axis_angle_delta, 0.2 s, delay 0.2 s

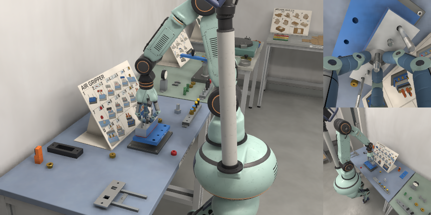R 297 -4 108, -2 -6 -100, 100 -1 -2, 21, tips 0 -19 146, 15 9 145, -16 10 146. Base. Camera -201 1256 768, 30 -86 -41, -94 -34 3

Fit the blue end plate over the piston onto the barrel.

position: 0.0 0.0 1.2; gripper: 2.2; thumb: 0.0 -0.1 0.0; index: 0.1 0.1 0.1; middle: -0.1 0.1 0.0
base: 0.0 0.0 0.0
